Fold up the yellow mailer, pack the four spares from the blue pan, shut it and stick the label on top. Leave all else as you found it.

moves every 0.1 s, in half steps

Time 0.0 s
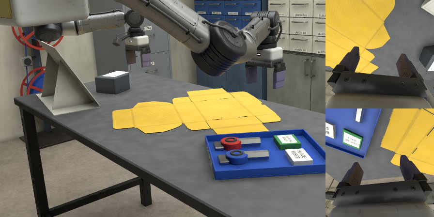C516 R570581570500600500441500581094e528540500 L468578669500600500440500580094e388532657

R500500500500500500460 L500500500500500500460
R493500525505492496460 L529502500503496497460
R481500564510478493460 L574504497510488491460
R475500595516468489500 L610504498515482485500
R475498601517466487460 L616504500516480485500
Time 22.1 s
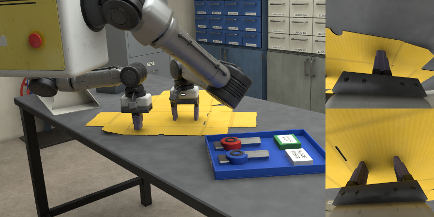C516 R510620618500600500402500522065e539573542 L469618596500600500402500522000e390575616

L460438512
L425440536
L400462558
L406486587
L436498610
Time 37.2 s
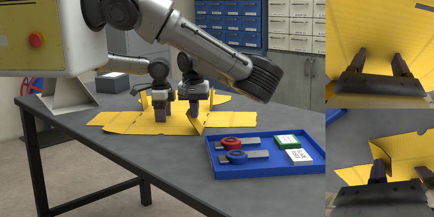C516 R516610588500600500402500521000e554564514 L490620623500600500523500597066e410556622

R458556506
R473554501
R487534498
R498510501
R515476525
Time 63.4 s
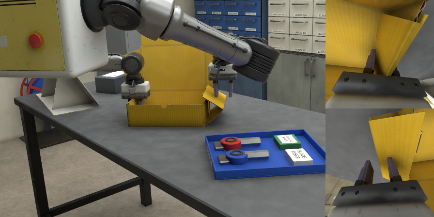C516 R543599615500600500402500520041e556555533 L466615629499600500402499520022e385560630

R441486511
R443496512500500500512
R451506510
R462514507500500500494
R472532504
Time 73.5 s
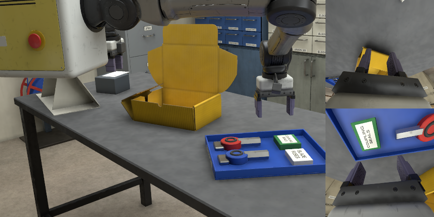C516 R576601552500600500400500499080e566512483 L447578652500600500539500592042e365531644

R536508438
R512504478
R500502500 L499500502
hold
hold
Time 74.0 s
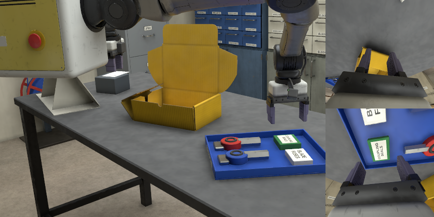C516 R581602544500600501400500496080e565505481 L447578653500600500539500592042e366531644

hold
R498500501500498500500
R499500502
hold
hold
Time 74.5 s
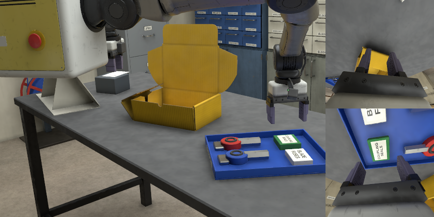C516 R581602544500600501400500495080e565506481 L447578653500600500539500592042e366531644

hold
R465490537500512500462 L508508500500484500460
R428478577500526500500 L516516499500468500460
R410472599500530500500 L521522500500460500460
R411470596500530500500 L521522500500458500460
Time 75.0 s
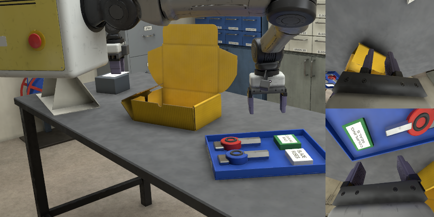C516 R567598559500600500401500512079e566514484 L450582653499600500518500598026e368533643

R413472594500530500500 L522522498500458500500
R413472594500530500500e500596566 L522520498500458500500
R411472596500530500500e496594580 L520520498500458500500
R411472596500530500500 L521520500500458500500
R413476594500532500500 L521520500502460499500
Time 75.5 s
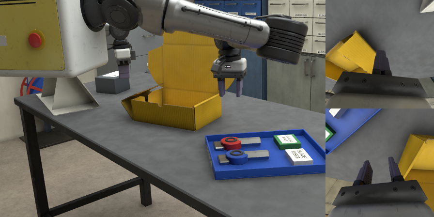C516 R544590584500600500408500538042e565538502 L456587652499600500480500598000e374537642

R415482595501532502500 L522520498502460499500
R426504596502530501500 L520520498499460498500
R441530590502526499500 L520520498499458498500
R463562559500516500500 L520522498500458500500
R484584523 L518524497500460500500e521510494
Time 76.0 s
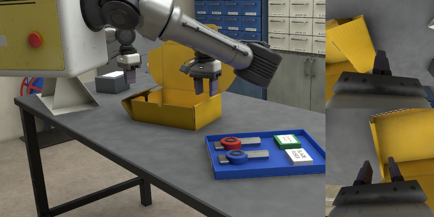C516 R528597604500600500418500557042e557557527 L461593652500600500446500584000e380542640

R501596502 L515524496500460500500
R503594497 L509526495500460500500
R499580498 L505528496500460500500
R500560500 L503528497500462500500
R500532500 L504518499500474500500
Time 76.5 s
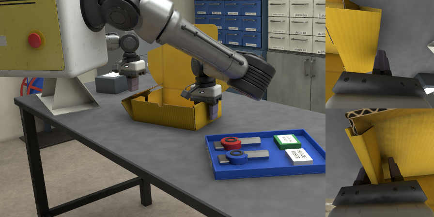C516 R528616604500600500418499557042e552564526 L463599651500600500420500560000e383546637

hold
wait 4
L498498501
hold
hold
hold
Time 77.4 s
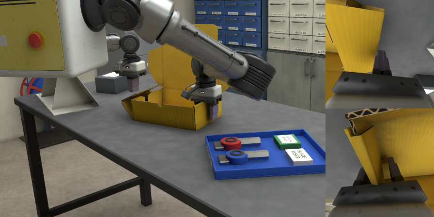C516 R528616604500600500418499557042e552564526 L463600651500600500419500559000e383547637

L515498494500500500520
L530498487500500500538
R503514497 L536494481
L529492479502500499540
L527494480502500499540
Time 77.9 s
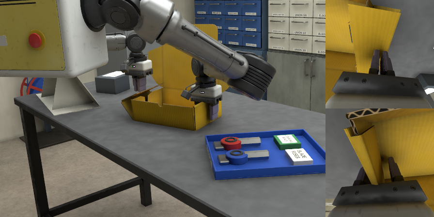C516 R528616604500600500418499557042e552564526 L470598647500600500419500559012e389547636

L527500480500500500540
L527504480498500501540
L524508481500500500525
L518516484
L513524488
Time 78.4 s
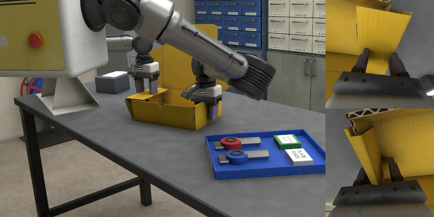C516 R528616604500600500418500557042e552564526 L476600643500600500419499558051e395548633

L510530491500500500490
L510546491499502498485
L508568491
L503588495497500497460e503534482
R500500494500500500500 L500502494500500500500
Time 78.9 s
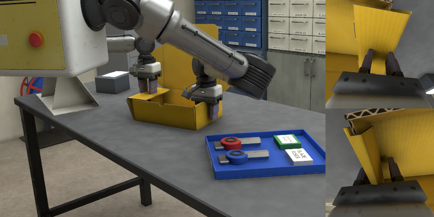C516 R529616605499600501417499556042e552564525 L477600643498600501419498559027e397548633

L498502492500500500508
hold
hold
L497502503499500498500
hold
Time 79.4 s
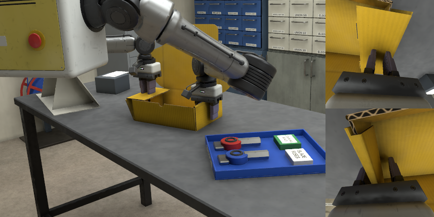C516 R529615604499600501418499557042e552564525 L477600643499600501419498559025e397548633

hold
hold
hold
R499504498 L496502501499500498528
R499508498 L484496509492500488500
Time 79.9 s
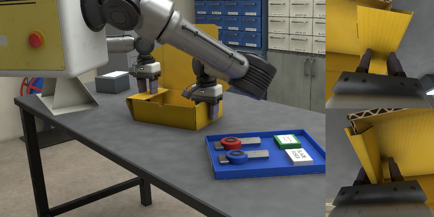C516 R529615604499600501418499557042e552564525 L477600643500600500419500559042e396548633

R499512498 L471492515486498479540
R498514499 L473492514486498481540
R499516498 L486498508490500488533
R499516498 L495500504493500491500
L495502504493500491500
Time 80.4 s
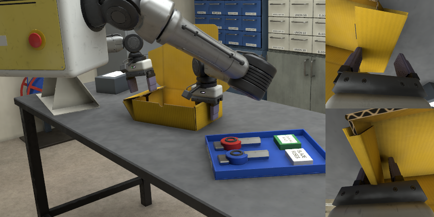C516 R529616604499600501418499557042e552564525 L473599645514599491420517558086e386551635

L493502504493500491500
L493504504493500491500
L496514501489500484500
L499524498486500479500
L499522498489500484500
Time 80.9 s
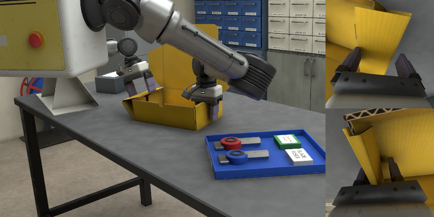C516 R529616604499600501418499557042e552564525 L472602646526595482423532555088e381555633

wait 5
L498502501
hold
hold
L500502500500500500486
L501502498498500499478
L503500495497500497500
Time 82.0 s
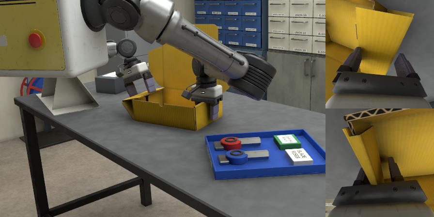C516 R529616604499600501418499557042e552564525 L472602645528594480424535555080e380557633

L505502494497498497474
L507502494
L512500490500500500483
L515498487
L517498487503500503494
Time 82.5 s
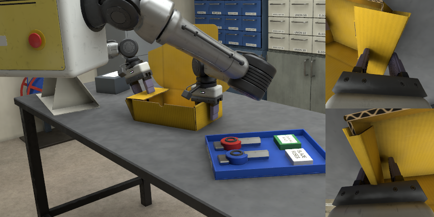C516 R529616604499600501418499557042e552564525 L475602643529593479424536554045e382557632

L515498487507500509500
L514498490510500514500
L510504491514500519500e534478503
L509508493514500521500
L503506497510500514500
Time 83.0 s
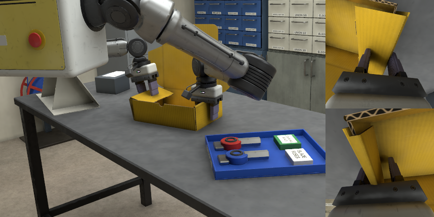C516 R529616604499600501418499557042e552564525 L478603641515598489420519557044e390553632

hold
hold
hold
L499512498507500510496
L499526498514500521486
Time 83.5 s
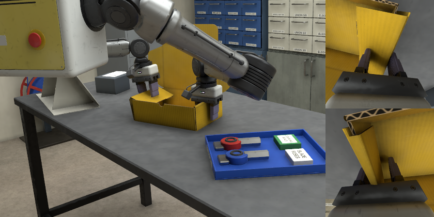C516 R529616604499600501418499557042e552564525 L478604641510599493419513558044e392553632

L498540499515500523500
L492554502511500518460
L490548503507500510490
L492528502503500503490
L496520499500500500492
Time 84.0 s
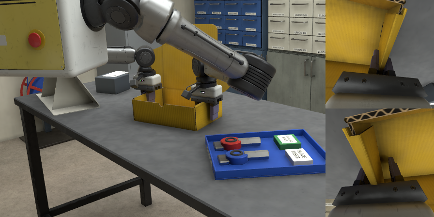C516 R528616604499600501418499557042e552564525 L477612642500600500419500558009e397554630

L499522496499500498495
L498516499500500500486
hold
hold
hold
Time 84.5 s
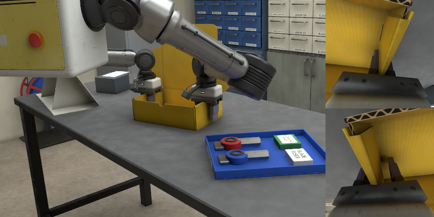C516 R528616604499600501418499557042e552564526 L477614642500600500419500558008e397555629

hold
hold
L497498503507500510518
L491498505517500522500
L488502508523500531500
L484506509524500533500
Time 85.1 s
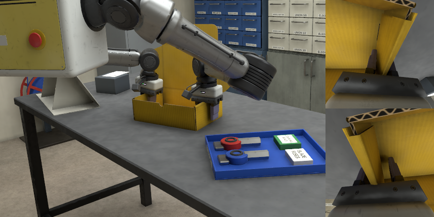C516 R529616604499600501418499557042e552564525 L476614643486599510420483557022e401553628

L489510505517500522500
L493518504
L492520502504500505500
L493522504504500507500
L491524505507500509500
